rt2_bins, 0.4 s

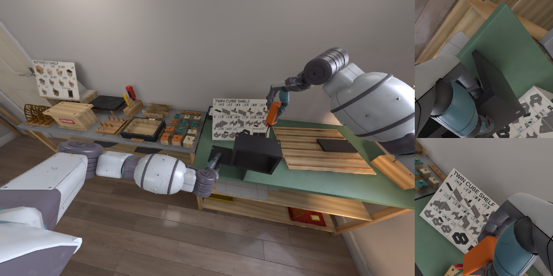R 735 -200 391, 1 1 -100, 94 34 1, 34, tips 5 28 151, 30 78 154, 7 87 155. L 605 34 124, 96 -27 0, 0 0 100, 10, tips 20 -38 154, 30 -67 154, 6 -68 154. Base. Camera 130 13 755, 70 12 -71, 17 -99 0

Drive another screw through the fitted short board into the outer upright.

0 149 87 74 127 127 128 214 128 128 128 128 128 128 128 128 128 128 128 128 128 128 128 255 128 128 128 128 128 128 128 128 128 128 128 128
